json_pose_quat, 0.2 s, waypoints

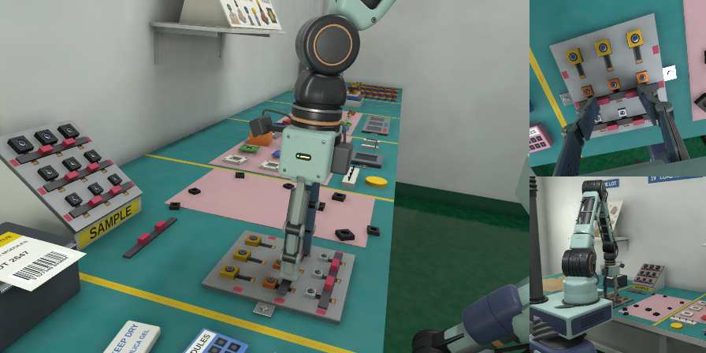R 427 210 35, 1 3 -100, 1 -100 -3, 68. Base. Camera 330 708 330, 28 -90 -34, -94 -32 8
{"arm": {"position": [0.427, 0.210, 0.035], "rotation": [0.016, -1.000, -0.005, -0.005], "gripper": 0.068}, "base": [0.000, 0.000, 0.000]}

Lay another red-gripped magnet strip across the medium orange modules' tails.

{"arm": {"position": [0.427, 0.210, 0.033], "rotation": [0.019, -1.000, -0.009, -0.001], "gripper": 0.067}}
